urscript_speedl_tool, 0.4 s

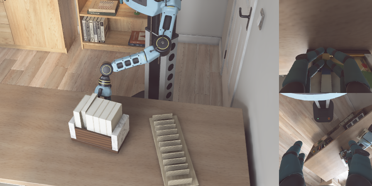R -118 793 1704, 0 100 0, 65 0 -76, 112, tips 19 -66 131, 19 66 131, -19 66 131, -19 -66 131. L -198 1237 1308, -16 88 -44, 94 0 -34, 5, tips 18 10 131, 19 -10 131, -19 -11 131, -19 11 131. Base. Camera 1299, 0 65 76, 100 0 0

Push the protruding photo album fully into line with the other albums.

speedl(in_tool([0.000, 0.000, 0.000, 0.00, 0.00, 0.00]), a=5) # right
rq_move(0) # right
set_thumb([0.000, 0.000, 0.000]) # right
set_index([0.000, 0.000, 0.000]) # right
set_middle([0.000, 0.000, 0.000]) # right
set_ring([0.000, 0.000, 0.000]) # right
speedl(in_tool([-0.020, 0.000, 0.012, 0.00, 0.00, 0.00]), a=5) # left
rq_move(244) # left
set_thumb([0.000, 0.000, 0.000]) # left
set_index([0.000, 0.000, 0.000]) # left
set_middle([0.000, 0.000, 0.000]) # left
set_ring([0.000, 0.000, 0.000]) # left
set_base([0.000, 0.000, 0.000])
